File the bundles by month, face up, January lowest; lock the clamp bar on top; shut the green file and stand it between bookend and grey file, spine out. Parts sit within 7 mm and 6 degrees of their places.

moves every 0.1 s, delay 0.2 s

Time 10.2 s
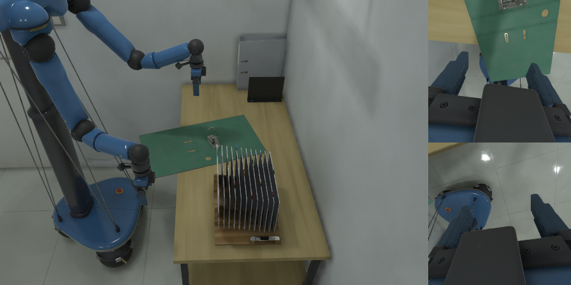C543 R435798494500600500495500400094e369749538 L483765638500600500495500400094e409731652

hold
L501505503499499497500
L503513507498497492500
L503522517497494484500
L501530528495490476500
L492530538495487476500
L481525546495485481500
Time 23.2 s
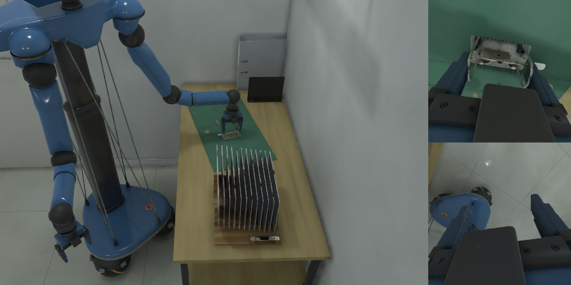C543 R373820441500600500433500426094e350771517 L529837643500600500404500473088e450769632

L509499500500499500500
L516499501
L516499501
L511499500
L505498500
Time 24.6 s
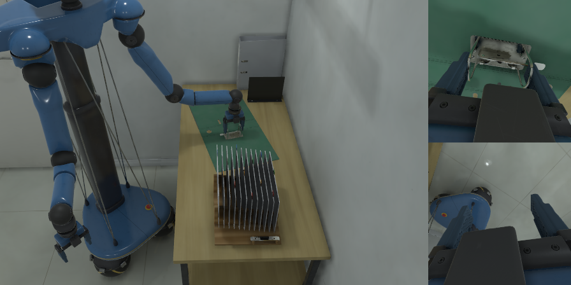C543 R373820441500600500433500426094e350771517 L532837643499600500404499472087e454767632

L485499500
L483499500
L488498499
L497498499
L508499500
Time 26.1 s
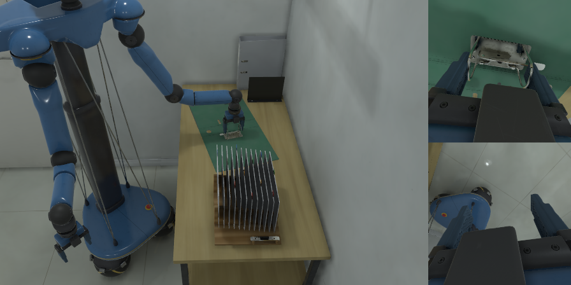C543 R373820441500600500433500426094e350771517 L532837643499600500404499472087e454767632

hold
hold
hold
hold
hold
hold
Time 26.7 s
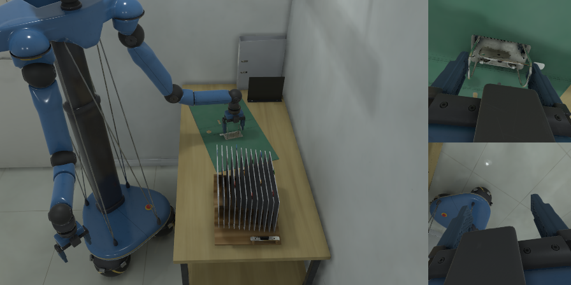C543 R373820441500600500433500426094e350771517 L532836643500600500404500471094e453767632

L500501500
hold
hold
hold
L500492501
L500483501
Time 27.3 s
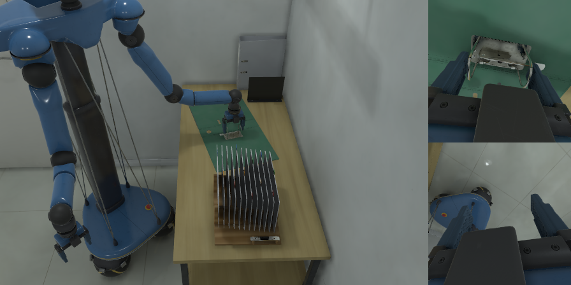C543 R373820441500600500433500426094e350771517 L532837643500600500404500471094e454767632

L498474501498498500500
L496468501496494500500
L491473503492487499500
L486483505487479499460
L482493506482472499460
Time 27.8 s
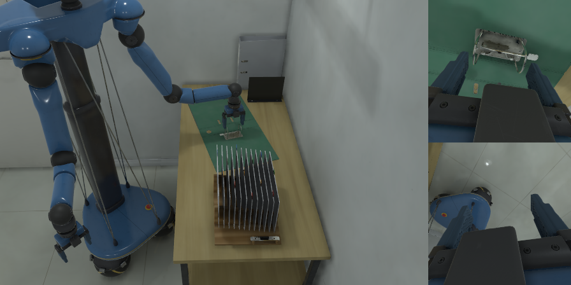C543 R373820441500600500433500426094e350771517 L532826644501600497406500467094e452768633

L480500506479468499460
L480504507479467500500
L481506507479467502460
L482508506478467503460
L484509506478467503460
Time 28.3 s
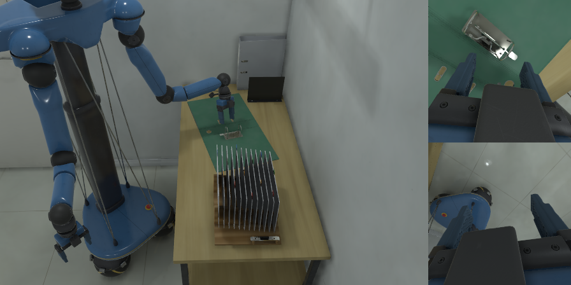C543 R373820441500600500433500426094e350771517 L522823647512594468434483426064e440772637

L486510506478467504460
L487512505477468505460
L489515500476469506470
L490518495476470507500
L491521489477472509500
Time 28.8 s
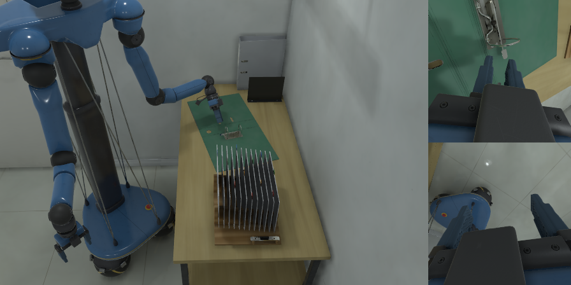C543 R373820441500600500433500426094e350771517 L514828650534576445489445417016e428775637

L491522485478475509500
L493519486483481508500
L495513490490488506500
L497507495495495503500
hold
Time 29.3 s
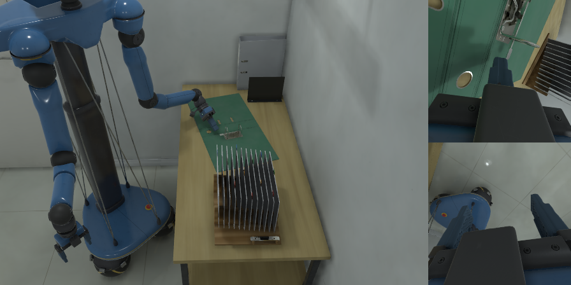C543 R373820441500600500433500426094e350771517 L509839644553559439534419452000e420776632

hold
hold
L502502497
L505505494
L507505493
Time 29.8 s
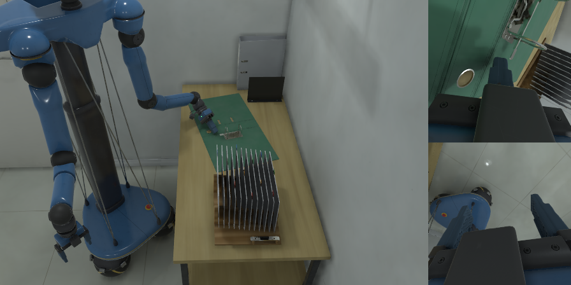C543 R373820441500600500433500426094e350771517 L508840643554557439538418458000e419776632

L507504492501500500500
L506503493
L504502494500500499516
L503499497498499498500
L501498499497500497524
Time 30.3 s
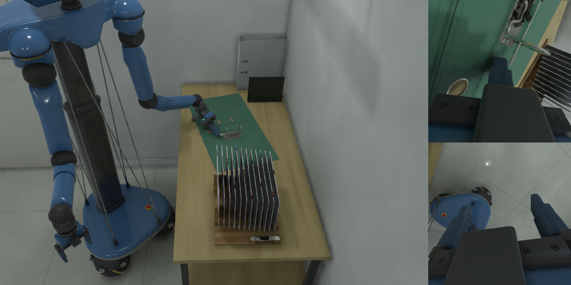C543 R373820441500600500433500426094e350771517 L511843639554558439538418457000e420776632

L501498500496500497500
L500501499496500497515
L500501498496500496500
L499502499496500497506
R501499500 L500501499496500498500
